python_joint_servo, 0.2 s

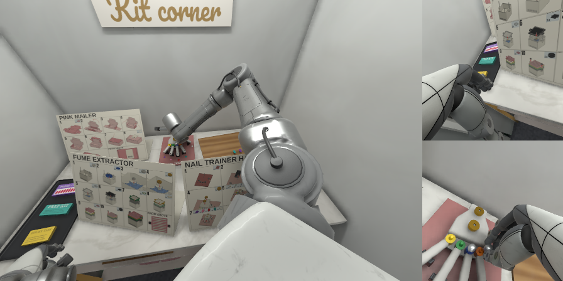R joints 76 72 -110 104 46 -65 125, 651 -473 84, 0 0 -100, 57 -82 0, 5, tips 17 39 134, 25 63 135, 7 58 134, -11 47 60. L joints 13 9 -33 139 -9 -115 34, 468 134 133, 0 0 -100, -100 0 0, 104, tips 9 10 133, 25 -112 135, 6 -113 135, -11 -113 131. Torso joints 791. Base. Head -53 41. Camera 106 -69 657, 45 -60 -66, -80 -61 0
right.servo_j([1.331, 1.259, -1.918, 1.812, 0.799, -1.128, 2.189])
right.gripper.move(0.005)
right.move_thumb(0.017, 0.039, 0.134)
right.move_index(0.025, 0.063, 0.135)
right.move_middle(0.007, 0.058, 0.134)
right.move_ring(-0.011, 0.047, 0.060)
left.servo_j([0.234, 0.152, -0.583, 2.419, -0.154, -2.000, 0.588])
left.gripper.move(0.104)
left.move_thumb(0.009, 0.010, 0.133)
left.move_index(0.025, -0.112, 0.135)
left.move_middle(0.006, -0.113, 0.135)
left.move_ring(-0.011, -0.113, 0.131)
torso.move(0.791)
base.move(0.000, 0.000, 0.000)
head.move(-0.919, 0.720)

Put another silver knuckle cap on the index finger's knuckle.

right.servo_j([1.320, 1.240, -1.915, 1.792, 0.795, -1.124, 2.195])
right.gripper.move(0.000)
right.move_thumb(0.015, 0.050, 0.131)
right.move_index(0.024, 0.054, 0.132)
right.move_middle(0.007, 0.056, 0.134)
head.move(-0.917, 0.721)
